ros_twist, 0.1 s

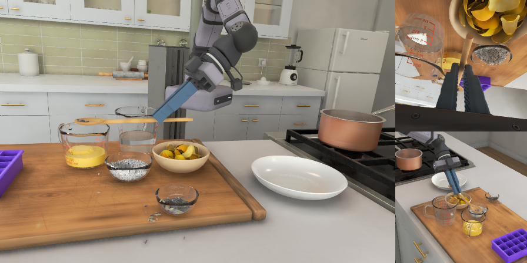R 231 -525 141, -51 -50 -70, 70 -71 0, 10. Camera 629 -1089 303, -44 85 -27, 88 48 6

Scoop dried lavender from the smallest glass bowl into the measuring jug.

twist: {linear: {x: -0.007, y: -0.001, z: 0.006}, angular: {x: 0.02, y: -0.07, z: 0.00}}
gripper: {position: 0.000}
